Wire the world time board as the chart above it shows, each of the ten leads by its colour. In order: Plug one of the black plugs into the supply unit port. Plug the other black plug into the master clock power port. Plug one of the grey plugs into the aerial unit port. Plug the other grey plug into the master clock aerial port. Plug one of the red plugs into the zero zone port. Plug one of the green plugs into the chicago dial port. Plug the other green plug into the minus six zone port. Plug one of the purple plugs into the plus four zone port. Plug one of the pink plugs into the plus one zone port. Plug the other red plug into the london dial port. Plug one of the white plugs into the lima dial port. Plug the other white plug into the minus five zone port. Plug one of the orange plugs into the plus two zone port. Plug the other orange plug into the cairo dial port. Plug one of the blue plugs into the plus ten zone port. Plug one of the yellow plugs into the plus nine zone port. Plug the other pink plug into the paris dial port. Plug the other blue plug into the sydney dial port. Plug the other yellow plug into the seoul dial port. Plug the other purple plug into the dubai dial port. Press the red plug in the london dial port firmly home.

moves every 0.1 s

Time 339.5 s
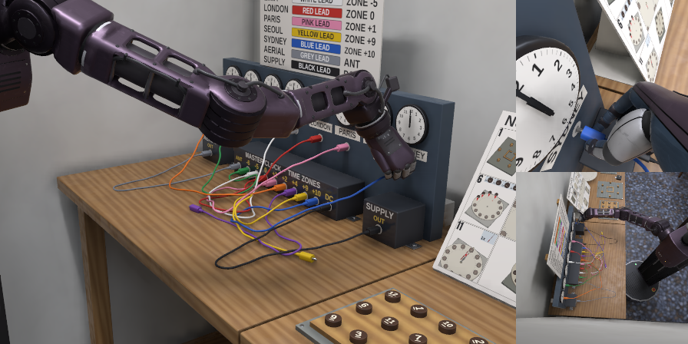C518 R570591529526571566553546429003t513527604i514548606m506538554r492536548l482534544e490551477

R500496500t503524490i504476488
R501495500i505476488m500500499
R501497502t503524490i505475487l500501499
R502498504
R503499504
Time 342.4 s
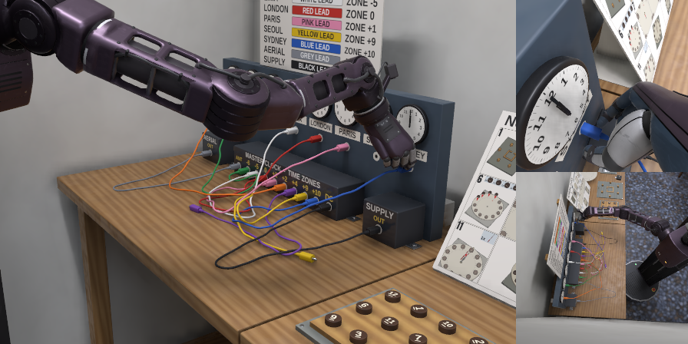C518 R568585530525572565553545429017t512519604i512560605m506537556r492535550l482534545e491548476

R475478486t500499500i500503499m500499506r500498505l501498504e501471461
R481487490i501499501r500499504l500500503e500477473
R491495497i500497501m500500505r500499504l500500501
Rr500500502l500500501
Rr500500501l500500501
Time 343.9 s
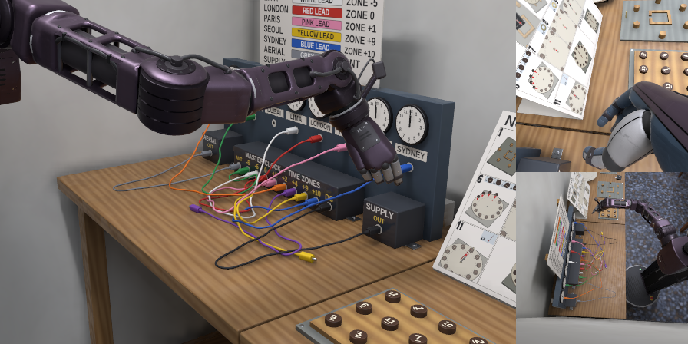C518 R556580492540572556534545417016t512519604i512560605m506536562r492534555l482533550e472540451

hold
hold
hold
hold
hold
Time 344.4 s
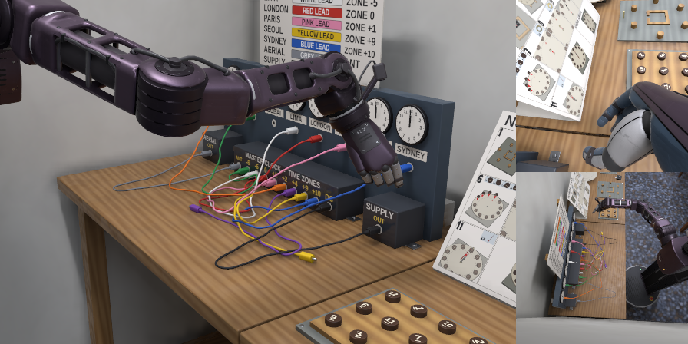C518 R555580490541572556533545417016t512519604i512560605m506536562r492534555l482533550e471540450

R499499501
R501499501501501499500
R503498501503503498500e499507503
R505496502506505497500
R508495503508508496500e499517509
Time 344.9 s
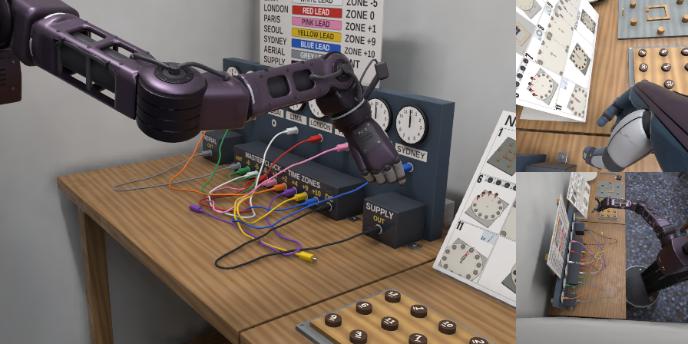C518 R557580490545569557531548418016t512519604i512560605m506536562r492534555l482533550e471542451

R510495505511510495500e499523514
R511496506513513495500e499527519
R512496508515515494500e499527523
R513498511517517495500e499529530
R512501515519518496500e500529538
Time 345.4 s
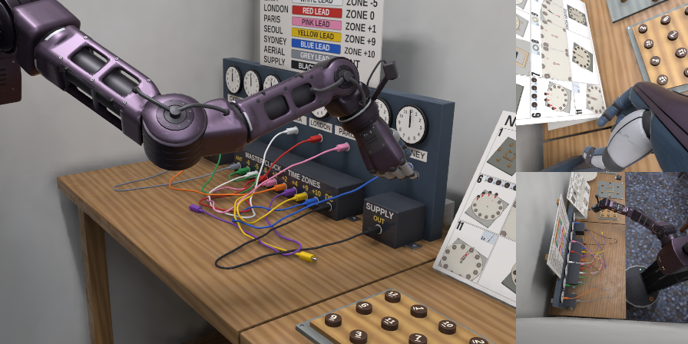C518 R564577494563550559517565426016t512519604i513560605m506536562r492534555l482533550e470555461

R510504521521519498500e500529546
R508506528522520500500e500525554
R506508535523521501500e500520564
R505507532519522502500e499511567
R503506514512524501500e498504561
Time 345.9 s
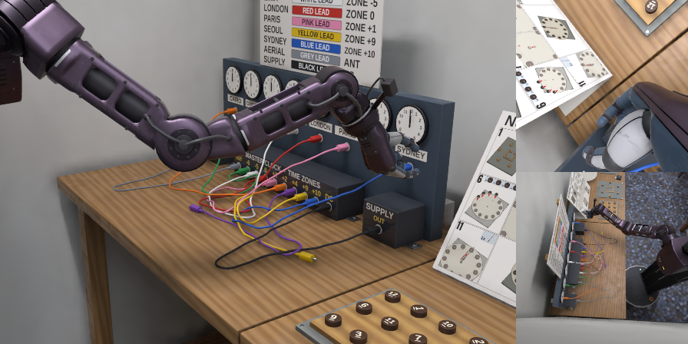C518 R570580508585529545492590456016t512519604i513560605m506536562r492534555l482533550e470566490

R501506490504526501500e497500548
R496509471497526501500e496498538
R489514463492525503500e496497533
R482519464490525507500e495495532
R475524470489523509500e495494532
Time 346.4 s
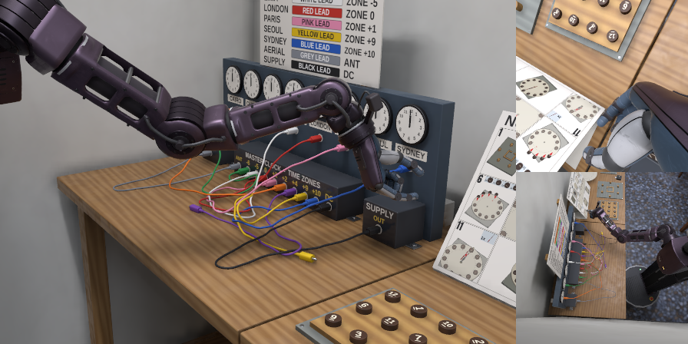C518 R566588493593536503468585458016t512519604i513560605m506536562r492534555l482533550e468566511

R469527476488520512500e494493532
R463528483487516514500e493492531
R460528491487513516500e492491530
R458527498486511518500e492489529
R458524505486507518500e492488528
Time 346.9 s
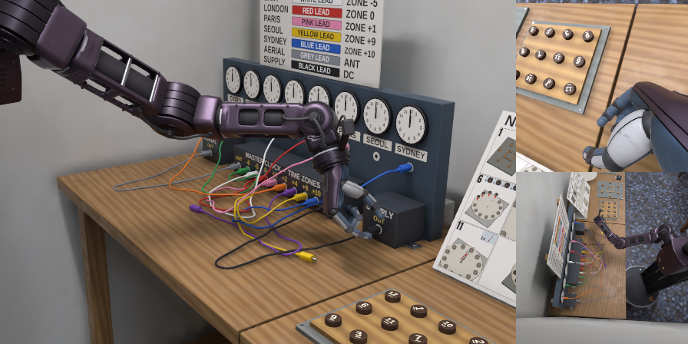C518 R546603487578556473438562452016t512519604i513560605m506536562r492534555l482533550e463562528

R460520510486503518500e491488526
R462517514486500518500e490488524
R464514517487497518500e490488522
R468511519488495517500e490488520
R472508520488493515500e490489518
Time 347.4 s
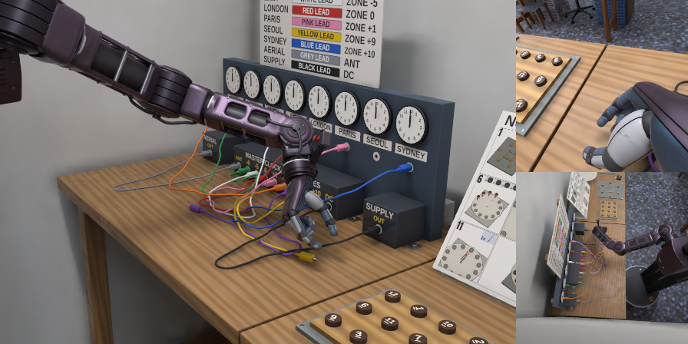C518 R528611496561570462427529438016t512519604i513560605m506536562r492534555l482533550e457556541

R476506521489492513500e490489517
R479504521491491512500e491490515
R483502520492491510500e491491513
R486501519493491508500e492492511
R488501516494493507500e493493508
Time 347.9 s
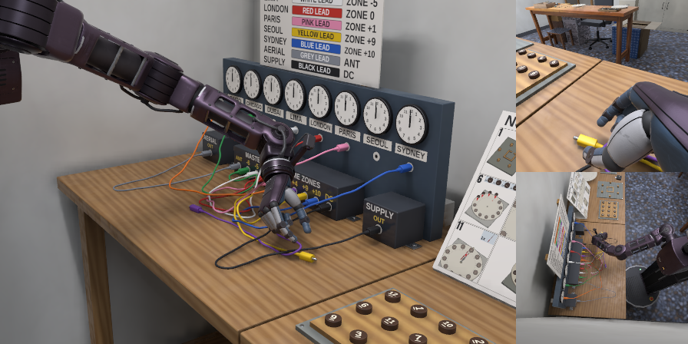C518 R520613506554574460434508425016t512519604i513560605m506536562r492534555l482533550e452550549

R491500514496494506500e495495506
R493500510497495504500e496496505
R495499506498497502500
R497499503
hold
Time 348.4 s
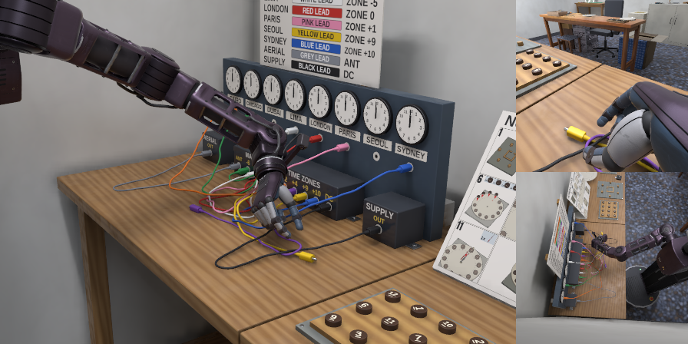C518 R517613510552575460440500420016t512519604i513560605m506536562r492534555l482533550e450549551

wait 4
R499499499
hold
hold
R499499498i500498500
R505498490500502500500t501502500i501496499e510497494
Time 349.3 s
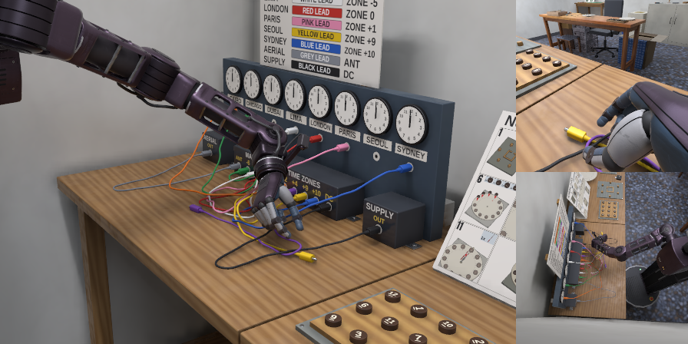C518 R517613510552575460440500420016t512519604i513559605m506536562r492534555l482533550e450549551

R510498482500505500500t501510498i501489497m500500499r500500499l500500499e519498487
R513502480500506500500t500502500i500496499m499500500r500500501l500500501
R511506483500506500500t501510498i501490498m500500498r500500499l500500499
R506509489t500500501i500501501m500500501r500500501l500500501
R501511496t501509498i501492498m500500499r500500498l500500499e504512488
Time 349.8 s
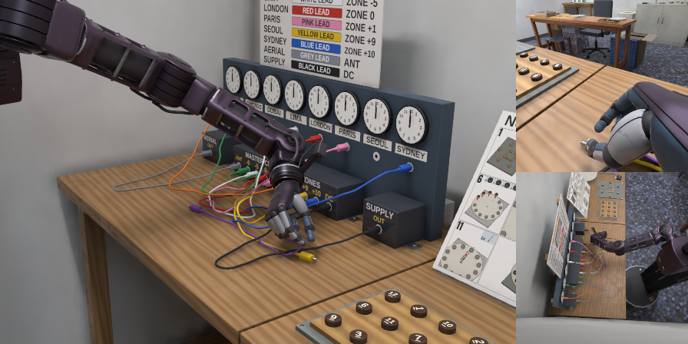C518 R522616502549575456433500426003t513527603i514549603m506536561r492534555l482533549e458551543

R498508499t500494502i499508502m500500501r500500501l500500501e500510494
R498503500e500505497
R498504501t499493502r500500501e500505497
R497508502e500508495
R496509502
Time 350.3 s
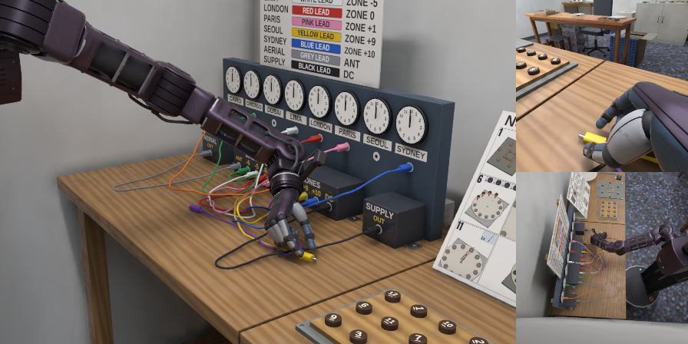C518 R522620502549575456433500426012t513522605i513557605m506536562r492534556l482533550e458555540

R496507503
R497504502
hold
R499500500500501500500
R499499500
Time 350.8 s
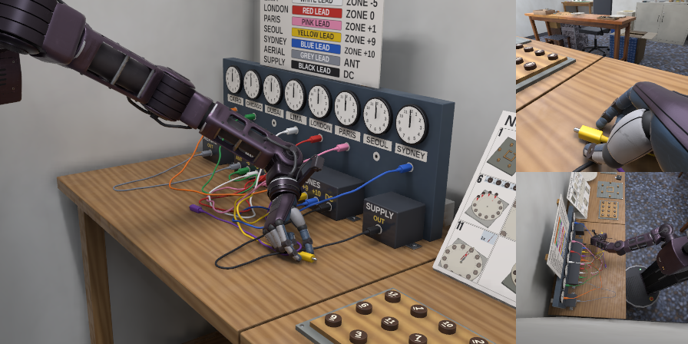C518 R521622503548575456433500426012t512522605i513557605m506536562r492534556l482533550e458556539

hold
hold
hold
Rt500507500i500495500
R500500499
Rt500507500i500494500
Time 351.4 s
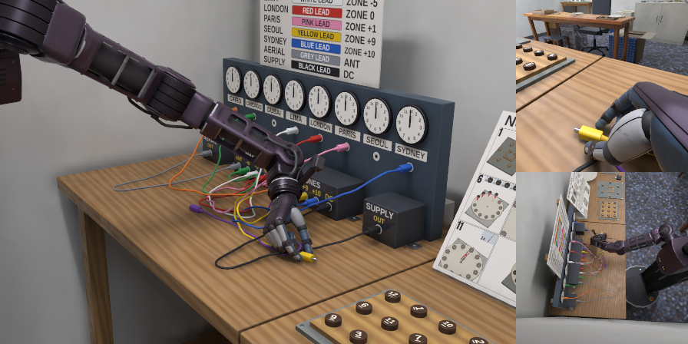C518 R521622503548575456433500426006t512526605i513554606m506536562r492534556l482533550e458556539

R500500499t500506500i500494500
Ri501494500
Rt500507498i501493498
Rt501514496i502487496m500500498r500500498l500500498
Rt502518493i503483493m500500497l501500498
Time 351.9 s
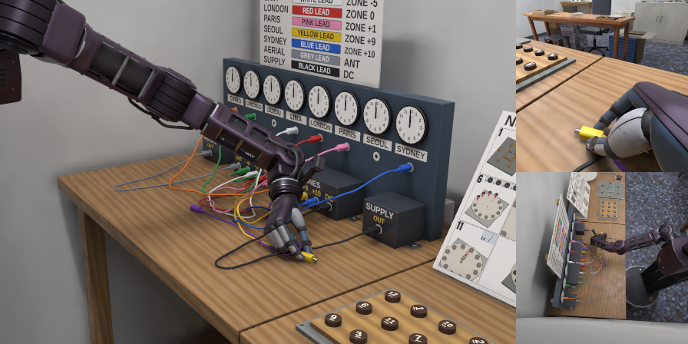C518 R521622502548575455433500426001t513529605i513550606m506536562r492534555l482533550e459556538

Ri503483494r500500497
R503497495t501516494i502484494m500500497l501501498
R512494487t501512497i502489497m500500497r500500498l501500498
R519492481t501510497i502490497r500500498l500500498
R521494478m500500497r500500498l500500498
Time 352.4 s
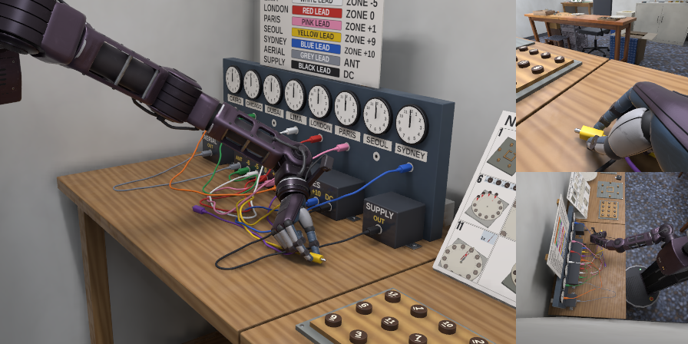C518 R526620498548575455432500426001t512530605i513551606m506537557r492534552l483533547e462556534

R521495478r500500498
R520496479m500501498
R515497484
R507498492
hold
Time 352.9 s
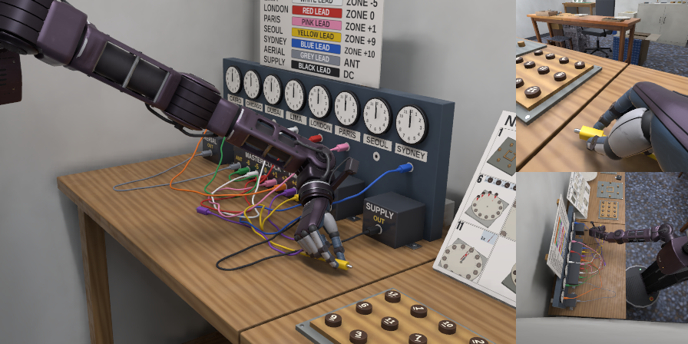C518 R535619489548576455432499426002t512530605i514550606m506537554r492533550l482533545e471556521

hold
R498499500
hold
hold
hold
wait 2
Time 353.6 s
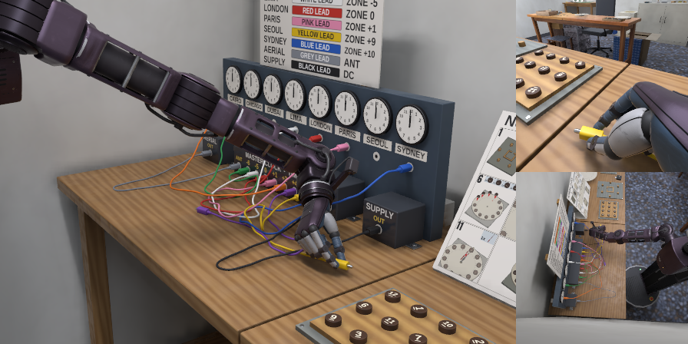C518 R535619490548575456433500426002t512530605i514550606m506538554r492533550l482533545e471556521

R499484501500499500500
R499469503500497500500e489481539
R497459511499487502500t501512496i501489496r500501499l500501499e478479553
R497457519497477503500t501513496i501487496e469482554
R500458527495472503500t501515495i502486495m500500499r500501498l500501499e469480547
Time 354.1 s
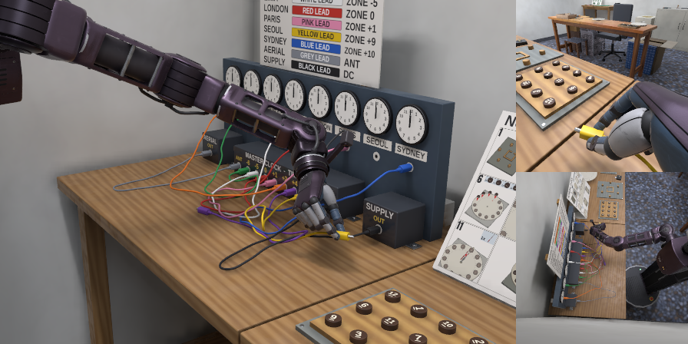C518 R535605494553576464446497416001t512530605i513550606m506538554r492534549l482534545e462549541

R502464533495471503500t502516494i503484494l500501499e473472539
R503472538495471503500t502518493i503482493e476475531
R505478542495471503500t501513496i502487496m500500499r499501499l500501499e477482524
R507483545494471502500t501511497i502490497e478488519
R509486546494471501500m499500500
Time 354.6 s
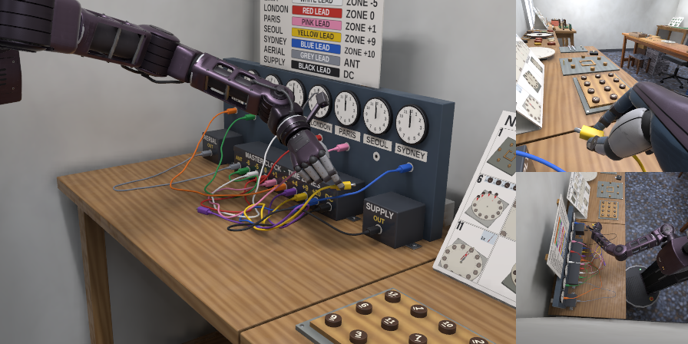C518 R538591515562577487496487401002t512530605i513550606m506538553r491535548l482535543e449537556

R510491546494471501500m500500501l500499500
R513494546495471501500l500499501
R516499544495471500500t502513496i502488496
R519503540495473499500t502514495i502486495
R520505532496480499500t502516495i502485495m500500499l500500499
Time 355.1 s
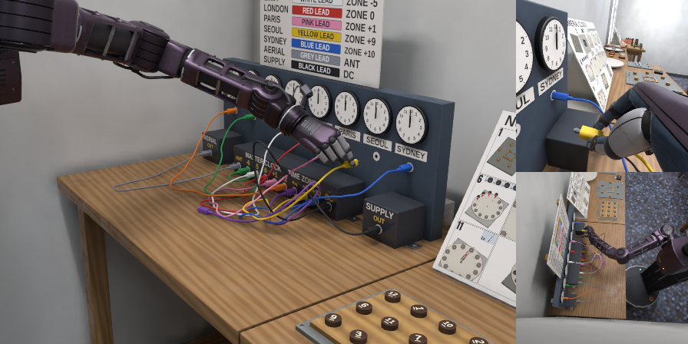C518 R546589538561578511544478413001t512530605i514550606m506538554r491535548l481535544e445537559

R519503523498487499500t502517494i502483494r500501499e513504491
R511501513t502519493i502482493
Ri503481492
R499499500t502515495i502486495l501501500
Rt502510497i500490497
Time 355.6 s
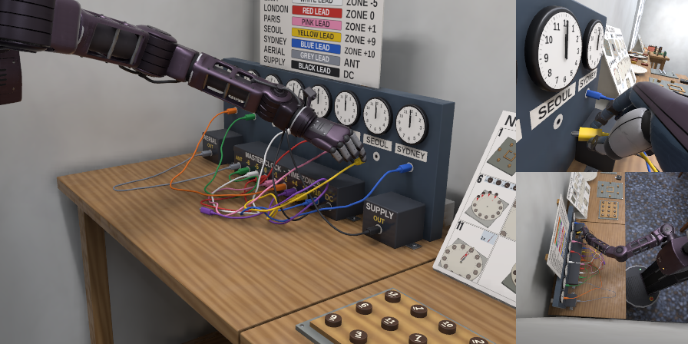C518 R551591545560578517554476419000t511530605i518549606m506538553r491536547l481535543e449538556

Rt504510497r500500501l501500501
Rt505511497m500500501
hold
hold
hold
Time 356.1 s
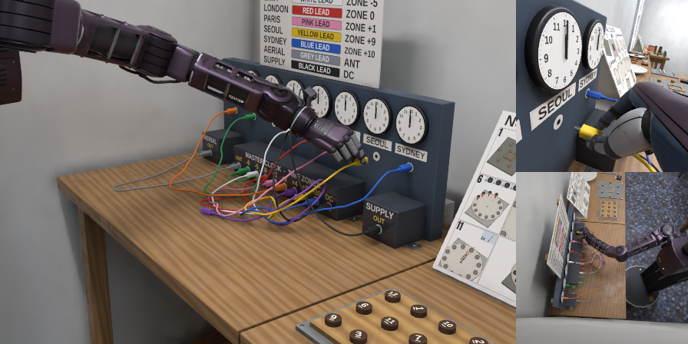C518 R551591545560578517554476419001t513530605i513551607m506538554r491536548l482535544e449538556

hold
R501500500t501510497m500500501r500499501
R503502500t500509497i502490497l500500501
R505502499
R505502500m500500501r500500501l500499501
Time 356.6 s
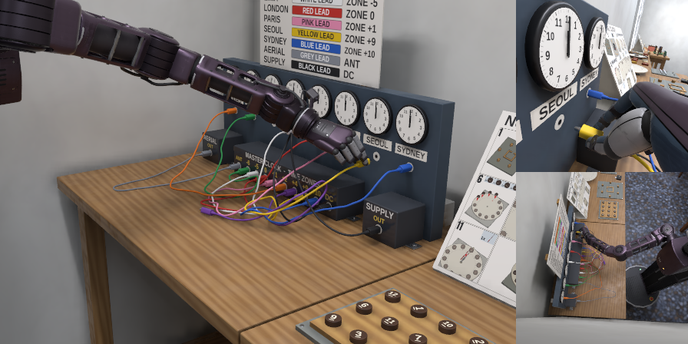C518 R553591545560578517554476419002t513530605i513551606m506538555r491535549l482535544e450540555

R502501500i501491497
Rm500499501
R499499500500499500500
R499499500t500509498m500500501l501500501
hold
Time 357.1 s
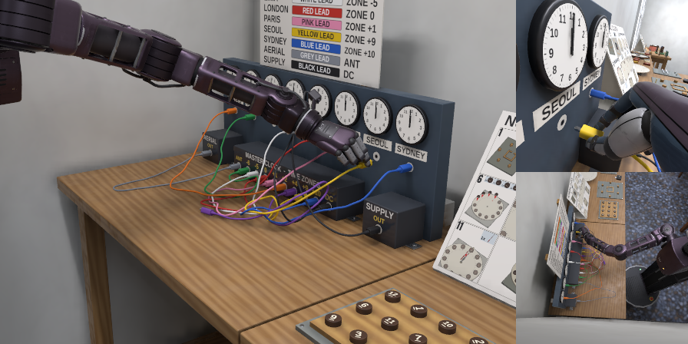C518 R554592545560578517554476420001t513529605i513550606m506537556r491535550l482534545e451540554

Rr500499501
hold
hold
hold
hold
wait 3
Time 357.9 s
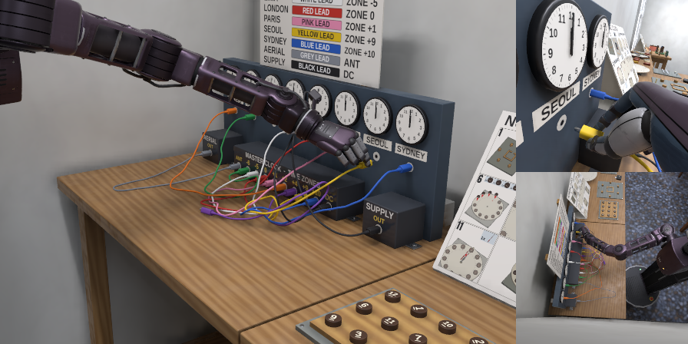C518 R554592545560578517554476420002t512529606i513550606m506537556r492534551l482534546e451540554

hold
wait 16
Ri501493498
hold
hold
hold
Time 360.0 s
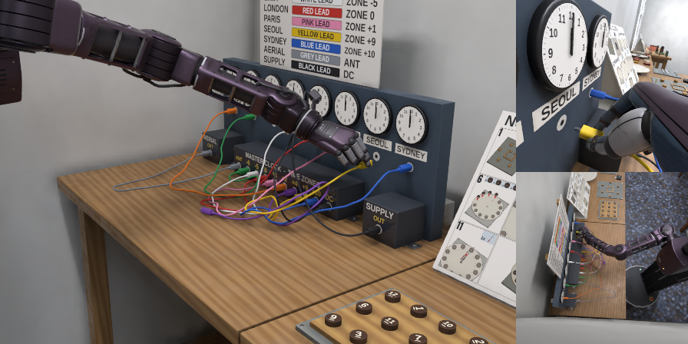C518 R554592545560578517554476420002t512529606i513551606m506537556r492534551l482534546e451540554

hold
hold
R500495505500504500500t501510497i502491498
R501492510501506500500i502491497
R503494509500505500500r500501499l500500499
R504497506500502500500t501511496i501489496m500500499
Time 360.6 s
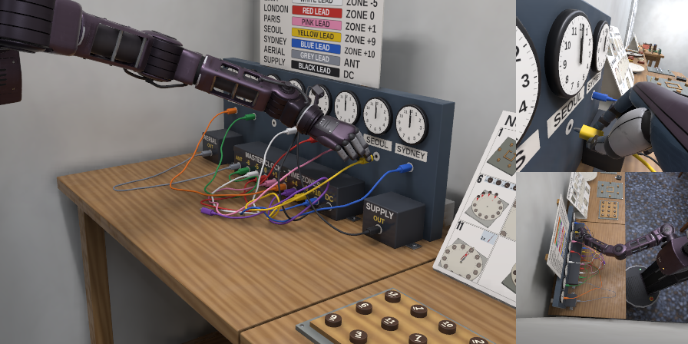C518 R555590548561578514550476416001t512530606i514551606m506537556r492535550l482534546e452541553

R504499504i501490497
R503499504t501510497
hold
Rt502510497
Rt502512496i502488496m500500499r500500499l500501499
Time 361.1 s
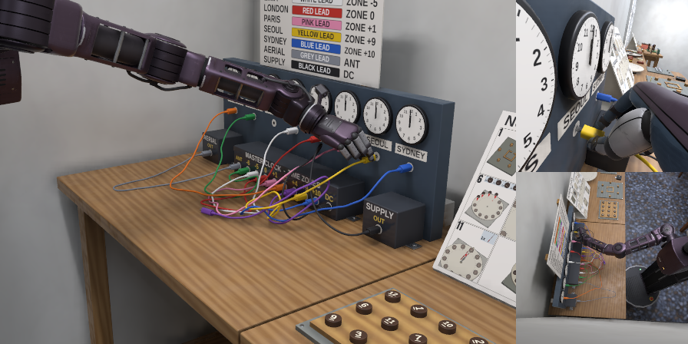C518 R556590549561578514549476416001t511530605i513551606m506537556r492535550l482534545e454541551

Rt502513496i502486496m500500498r500500498
Rt502514495i502485495l500501499
Rt503515495i503484495r500501498l500501499
Rt503517494i503482493m500500499
R499499502i503483494l500500499
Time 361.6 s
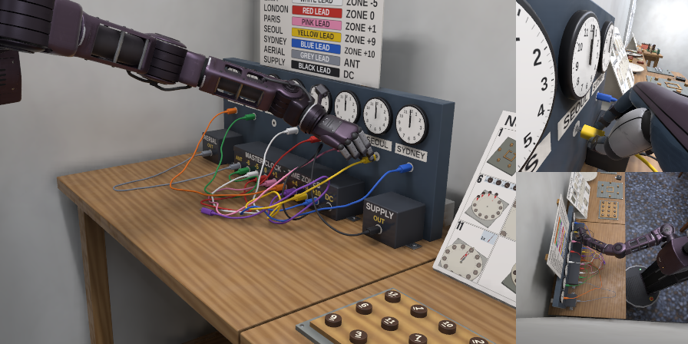C518 R556590549561578514549476416001t512531605i513551606m506537554r492536547l482535543e454541551

hold
hold
R501498503t503519493i503480492
R502498505t504526488i505473487
R503498506t504527487i504472486
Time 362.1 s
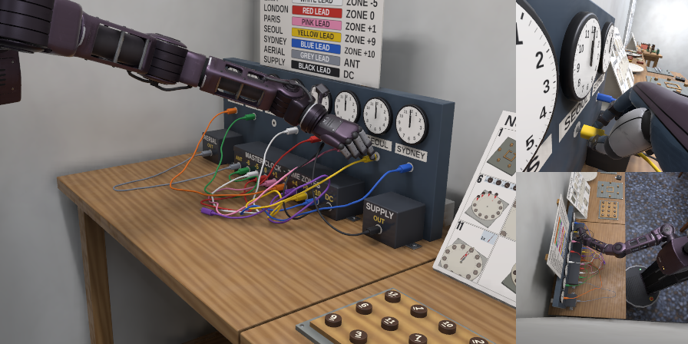C518 R556590549561578513549476416000t511532605i516551607m506537553r492536547l481535543e455541551

R503498508i503471486
Rt506526488i505472486
hold
hold
hold
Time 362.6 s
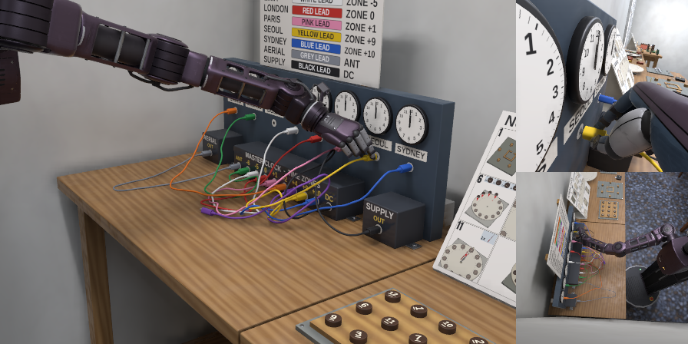C518 R557589550561578513548476416000t510532604i513551606m506537553r492536547l481535543e455542550

hold
hold
R502500507t508526488
R503501509
R504501510
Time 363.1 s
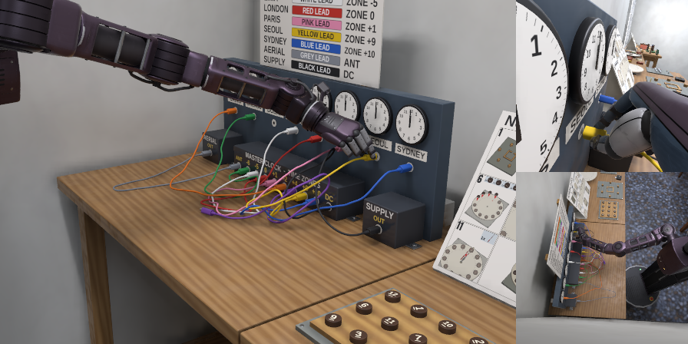C518 R557589550561578513548476416000t510533604i513552606m506537553r492536547l481535543e456542550

R505502511
hold
hold
Rt509524489
hold
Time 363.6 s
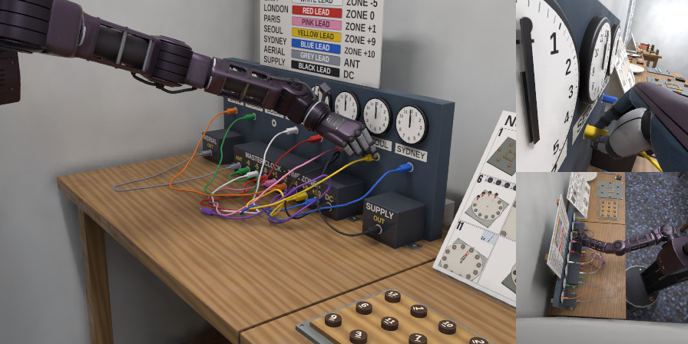C518 R558590551561578513548476416000t509533604i513552607m506537553r492536547l481535543e457542548

hold
hold
hold
R499499503500499500500t505512496i502484495
R498499499500500500500t500499500i500499500
